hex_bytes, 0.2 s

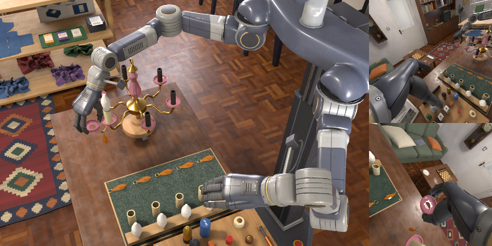R -319 983 950, 0 100 0, -62 0 -78, 50, tips 15 15 124, 24 79 126, 6 80 125, -10 43 56, -22 42 51. L 112 785 538, -13 91 40, 98 16 -6, 96, tips 15 12 123, 21 -106 124, 4 -106 125, -13 -107 122, -28 -104 102. Base. Camera 1217, 0 72 70, 100 0 0

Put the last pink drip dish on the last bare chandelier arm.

62B72E6E27FA7FD73BA2F800800800800800800800800800800800800800800800800800800800800800000800800800800800800800800800800800800800800800800800800
